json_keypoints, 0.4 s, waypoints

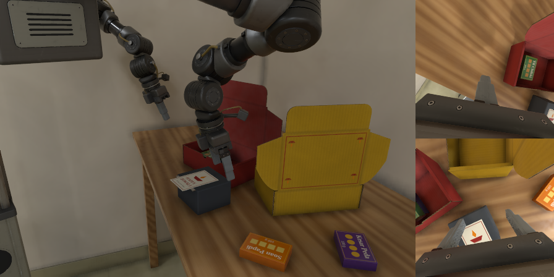R 410 -227 121, 26 -8 -96, -37 -93 -2, 90. L 515 216 148, 30 -20 -93, -1 -98 20, 0. Base. Camera -111 -777 475, 61 72 -34, 76 -65 0
{"right": {"points": [378.6, -217.0, 236.2, 429.7, -175.4, 121.8, 389.5, -277.9, 119.6]}, "left": {"points": [478.7, 239.1, 260.1, 515.0, 205.7, 150.3, 515.2, 225.3, 146.2]}, "base": [0.0, 0.0, 0.000]}

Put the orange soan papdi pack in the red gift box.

{"right": {"points": [325.7, -319.5, 220.2, 384.1, -296.3, 104.1, 308.7, -376.4, 102.3]}, "left": {"points": [478.5, 239.5, 260.0, 514.9, 204.6, 150.6, 515.1, 227.3, 145.8]}}
